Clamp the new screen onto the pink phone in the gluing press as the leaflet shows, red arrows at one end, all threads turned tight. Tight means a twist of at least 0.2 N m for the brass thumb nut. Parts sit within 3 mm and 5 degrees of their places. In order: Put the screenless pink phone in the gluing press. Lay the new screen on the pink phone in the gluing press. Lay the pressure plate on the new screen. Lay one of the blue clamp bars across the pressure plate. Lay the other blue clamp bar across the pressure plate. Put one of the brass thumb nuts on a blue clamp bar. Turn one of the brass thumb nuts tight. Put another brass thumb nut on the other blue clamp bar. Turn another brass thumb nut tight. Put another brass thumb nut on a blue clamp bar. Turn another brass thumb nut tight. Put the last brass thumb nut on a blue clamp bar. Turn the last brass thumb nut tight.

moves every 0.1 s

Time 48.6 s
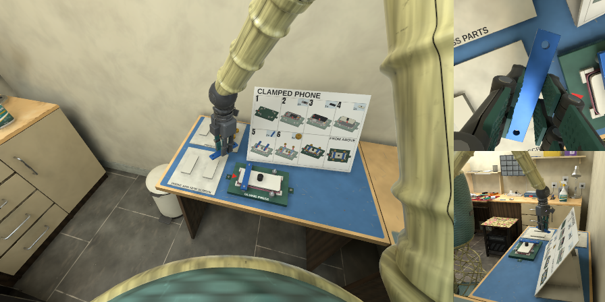C547 R502635375500600502569501428021e545481316 E500546

R550500465499478500500
R553500467499479500500e550488489
R553500468499480499500e551490488
R553500468499480499500e548492486
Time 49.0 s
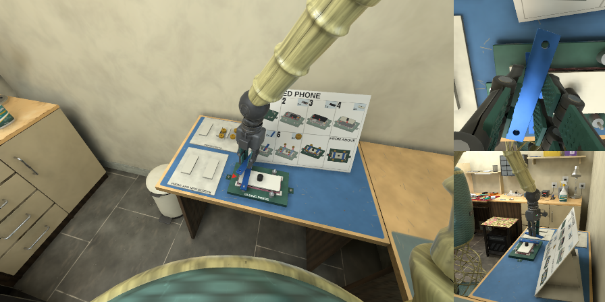C547 R522635362500600501586501449021e561477312 E500546

R551501470499480499500
R548503472499481499500
R539509477499485500500
R528514484500490500500
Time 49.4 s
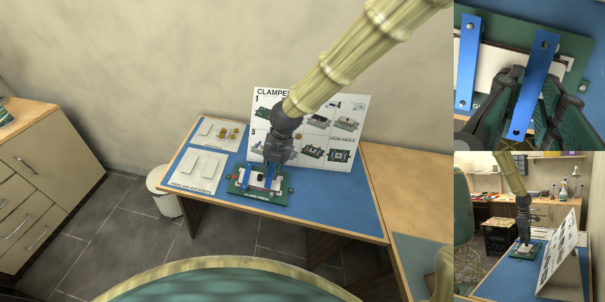C547 R540638352499600500596501472021e579475307 E500546

R515515492500495499500
R504511498
R500506499
R500502500
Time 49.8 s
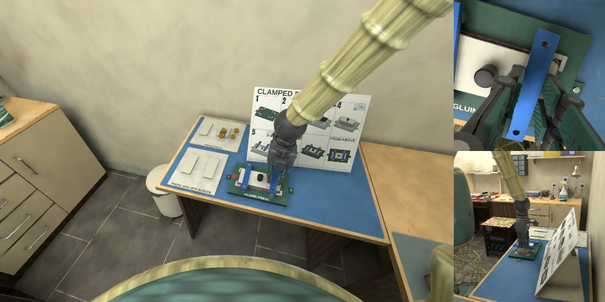C547 R543642350500600500597500475021e578477309 E500546

hold
hold
hold
R500500500500499500500
R500502500e504503502
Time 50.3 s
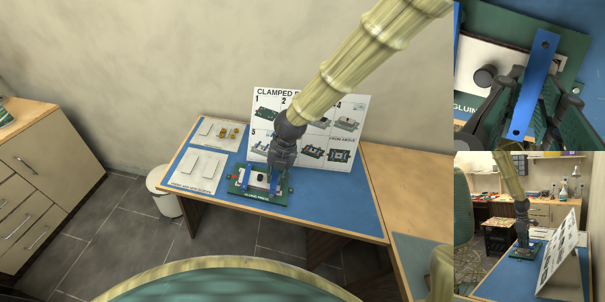C547 R543642351500600500597500475021e578477309 E500546

R500503500e502503504
R500504500e498502504
R500504500
R500504500
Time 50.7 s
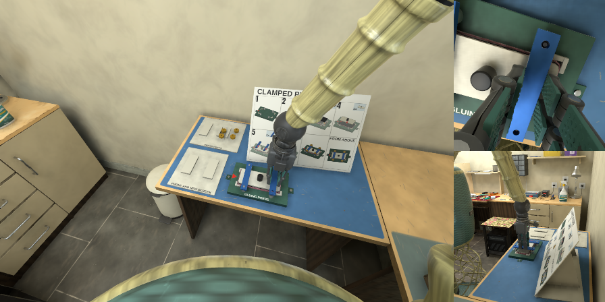C547 R543644351500600500597500475021e578478311 E500546

R500504500
R500505500
R499505500
R499504500
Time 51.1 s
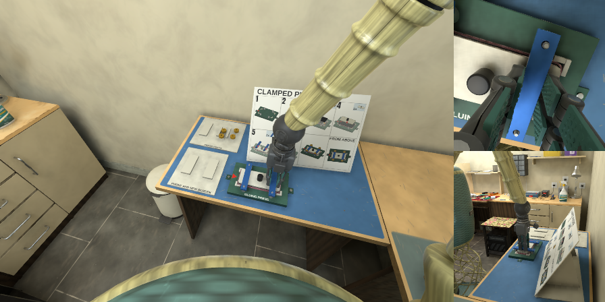C547 R543646351500600500597500475021e576479313 E500546

hold
R500500499500500500511
hold
R500500500
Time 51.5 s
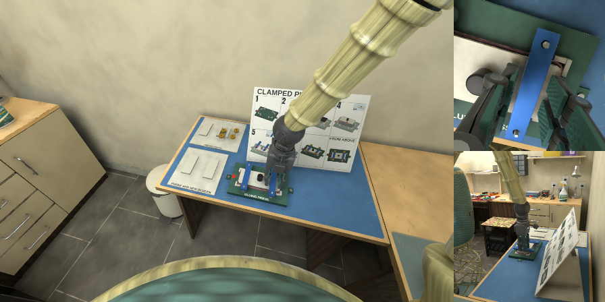C547 R543646351500600501597500475033e575479313 E500546

hold
hold
hold
R500487500
R498475501500501500500
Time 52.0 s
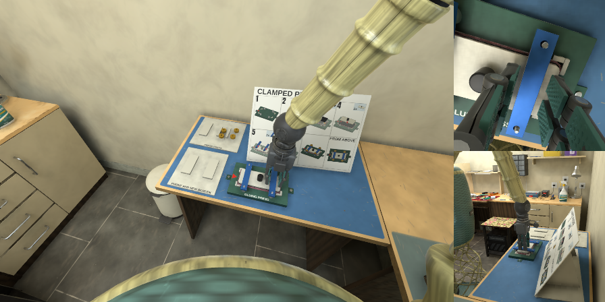C547 R543643351500600501597500475033e577478311 E500546

R487473507500506500500
R473480516500512500500e488495496
R459489526500519499500e470501508
R451496530500523500500e458505514
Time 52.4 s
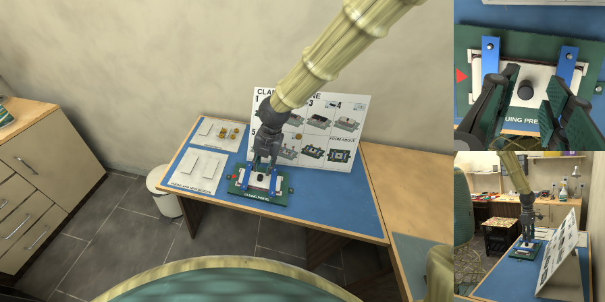C547 R529635358500600501589500455033e572475308 E500546

R448499531500524500500e452508516
R449499532500525500500e451510515
R452500536500527501500
R456500542501528501500
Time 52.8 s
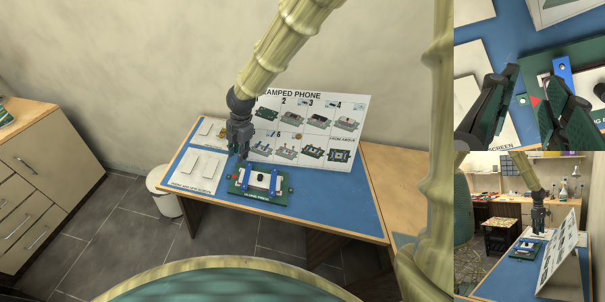C547 R508635373500600500565500424033e551480315 E500546

R467501548501530500500
R478500554501531500500e469521518
R492500558501531501500e482523521
R505501560501529501500e488524522
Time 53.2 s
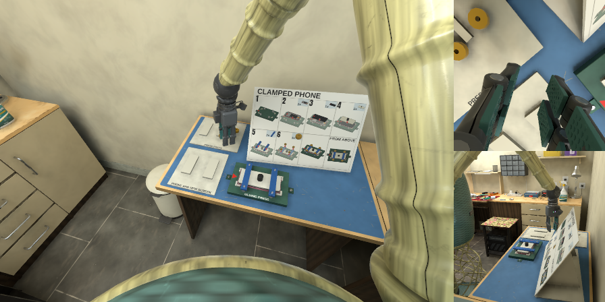C547 R500635397500600500525500403033e537488322 E500546

R515501560501527500500e493525522
R520501557501525500500e497525522
R522503554501524500500e498526522
R520507548501521500500e498528521
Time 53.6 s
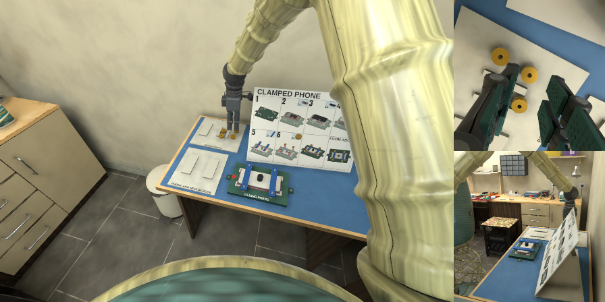C547 R507636421500600499488499401033e535500332 E500546

R515513536501516499500e498526518
R510516522501510499500
R506510510
hold
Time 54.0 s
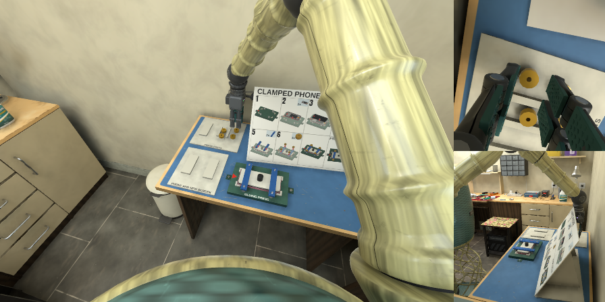C547 R510641429500600499476499403033e534509338 E500546

hold
hold
R501510500
R501518500
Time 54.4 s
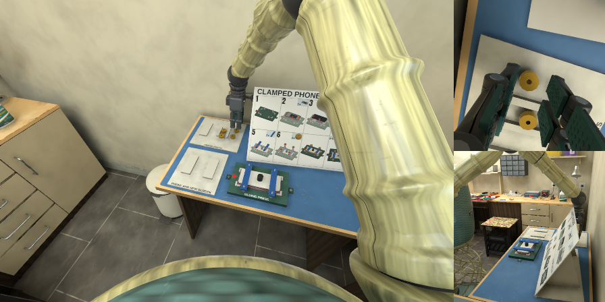C547 R510645429500600500476500403033e534511340 E500546

R500520500
R500516500
R500511499
R500507500
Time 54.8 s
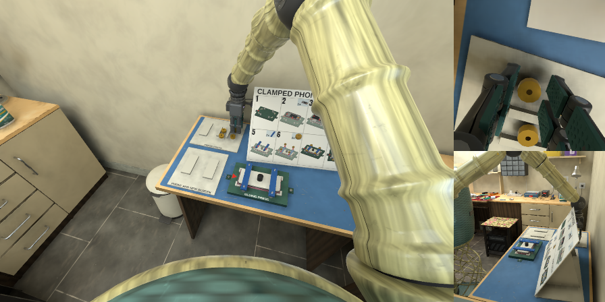C547 R510650429500600500476500403033e533513341 E500546

hold
R500501499500500500484
R500500499
hold
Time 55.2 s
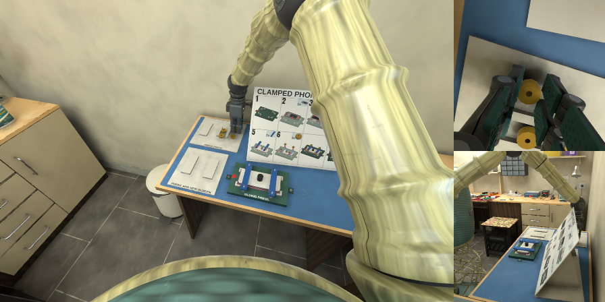C547 R510650429500600500476500403023e533514341 E500546

hold
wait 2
R500490500500500500490
R499478499
R497466492500497500500
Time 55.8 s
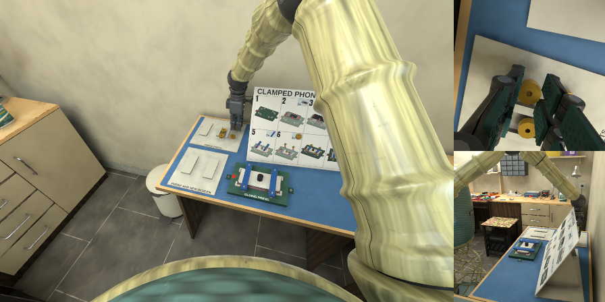C547 R510644428500600500476500403023e533511340 E500546

R494463481500491500500e506469480
R490470464500483500500e509464476
R485481450500477500500e508464473
R482491442499473500500
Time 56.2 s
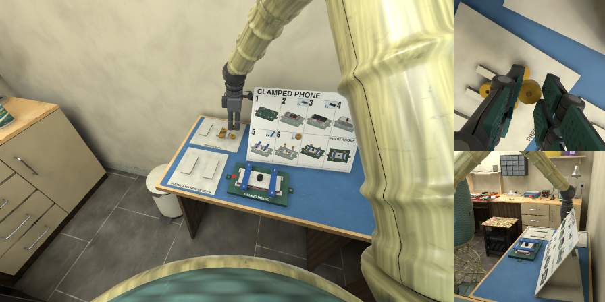C547 R505633411501600501504501400023e536496330 E500546

R481497438499471500500
R482500437499470500500
R483500437499467500500e512478481
R487500440499461500500
